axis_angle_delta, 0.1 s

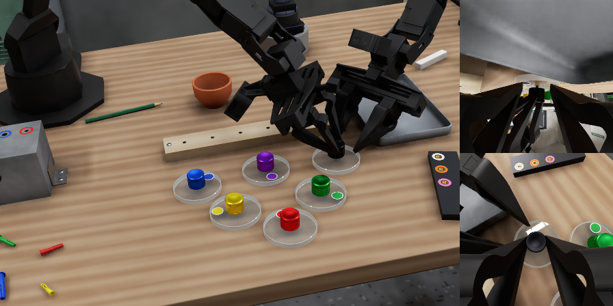R 396 -28 751, 23 45 -86, 88 -48 -2, 24. L 381 0 743, 46 -68 -58, 83 56 0, 36. Camera 1090 -263 1258, -81 10 -57, 18 98 -9

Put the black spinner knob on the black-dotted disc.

right position: 0.0 0.0 0.0; rotation: -0.14 -0.27 -0.95 1.1; gripper: 1.9
left position: 0.0 0.0 0.0; rotation: 0.16 0.76 0.63 0.1; gripper: 3.6
